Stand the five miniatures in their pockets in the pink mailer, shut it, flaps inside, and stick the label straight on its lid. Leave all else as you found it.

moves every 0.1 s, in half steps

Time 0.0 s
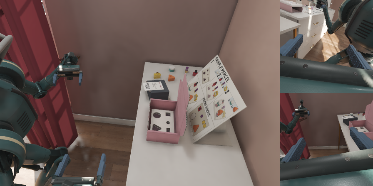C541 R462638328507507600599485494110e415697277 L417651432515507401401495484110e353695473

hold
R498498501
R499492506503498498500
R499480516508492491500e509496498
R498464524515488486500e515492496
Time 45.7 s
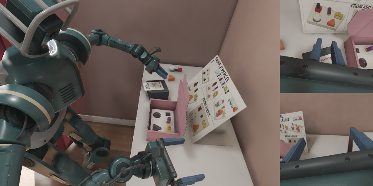C541 R545626321595517525525500403110e430627264 L547658468578558475469501405024e444629525

B529525525
B533529529
B533529529
B527524524
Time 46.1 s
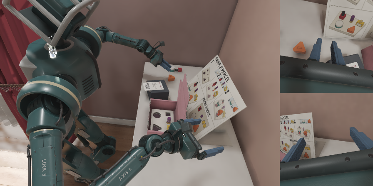C541 R566627344593517532533500406110e455628277 L556659490579558482477500403024e447629537

B518516516
B508506507
hold
hold
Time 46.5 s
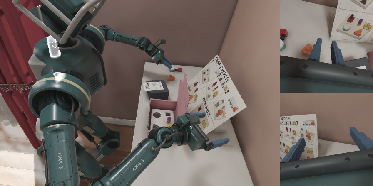C541 R570627349592517534535500406110e464628282 L557659495580558483479500402024e449629542

hold
hold
hold
hold
L503508518499496506540
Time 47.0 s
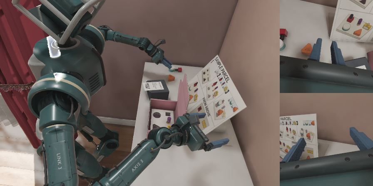C541 R570627349592517534535500406110e463627281 L557659495580558483479500402024e449629542

L509516538500492513540
L514524559501486522538
L515530574502482526500
L517534582502480529500
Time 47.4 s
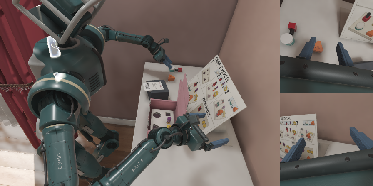C541 R570627349592517534535500406110e463627281 L560664506572568491488499401057e451629541

L518536584500480530500
L517534582500480530500
L517534582500480530500
L516532581502480529500
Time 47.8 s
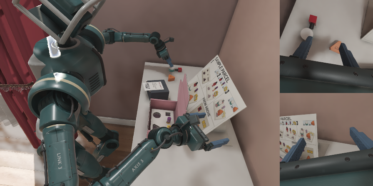C541 R570627349592517534535500406110e463627282 L564671524556583500503498400068e460633538

L514530572502482526500
L510522557502486519500
L506514538501490514500
L503508520500494507500
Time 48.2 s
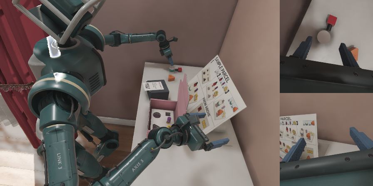C541 R570627349592517534535500406110e463627282 L566676536542590505514499401068e468635535

hold
hold
hold
L507516502500500500491
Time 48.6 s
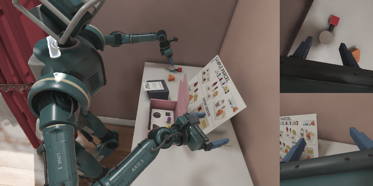C541 R570627349592517534535500406110e463627282 L566676537542591506515500401068e469635534

L512534503
L514546502
L512548503502500499500
L512544503
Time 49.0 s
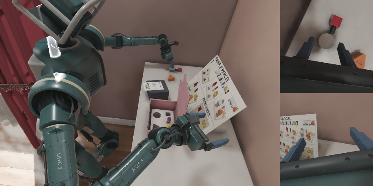C541 R570627349592517534535500406110e463627282 L569685538542591506515500401059e471638532

L511536502
L508520501
L503508500
hold
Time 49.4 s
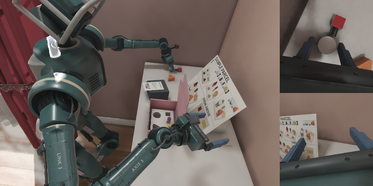C541 R570627349592517534535500406110e463627282 L570690538542590506515500401059e473640530

L498500501500498500473
hold
hold
hold
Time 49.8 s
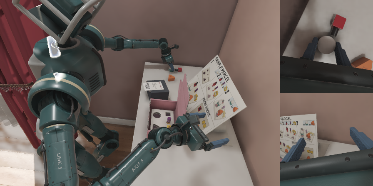C541 R570627349592517534535500406110e463627282 L570690538542590507515500401042e472640530

hold
hold
L499496498
L496476498
L490452497
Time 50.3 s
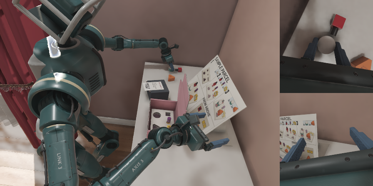C541 R570627349592517534535500406110e463627282 L570688538542591507515500401040e472639531

L485428496
L480416493
L476416475500502500500
L474430452500504500500
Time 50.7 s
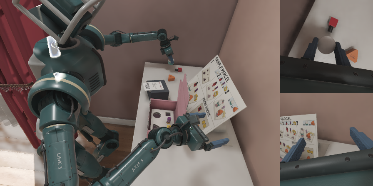C541 R570627349592517534535500406110e463627282 L567674537542590507516500401040e469634535

L472456426500506500500
L469480406498506501500
L470496393498506501500
L470502390501508502500
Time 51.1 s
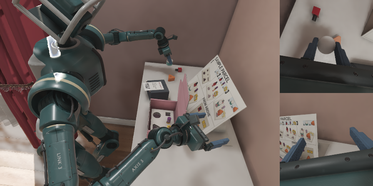C541 R570627349592517534535500406110e463627282 L560665517543590505511500401040e466633536

L470504390501508502500e514526485
L471502392498508501500
L471500392498508501500
L471500392500508500500
